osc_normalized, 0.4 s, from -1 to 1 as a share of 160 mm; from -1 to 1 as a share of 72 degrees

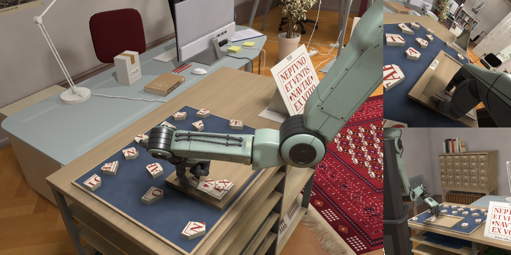R 548 -84 49, 2 -1 -100, -43 -90 0, 16, tips 20 32 148, 20 81 150, 8 54 76, -13 52 67. Base. Camera 276 681 777, 27 -79 -55, -96 -29 -5

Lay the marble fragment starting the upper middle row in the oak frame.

[0.000, 0.000, -0.004, 0.000, 0.000, 0.000, 0.69, -0.009, -0.083, 0.019, -0.010, 0.083, 0.019, 0.000, 0.000, 0.000, 0.000, 0.000, 0.000, 0.000, 0.000, 0.000]
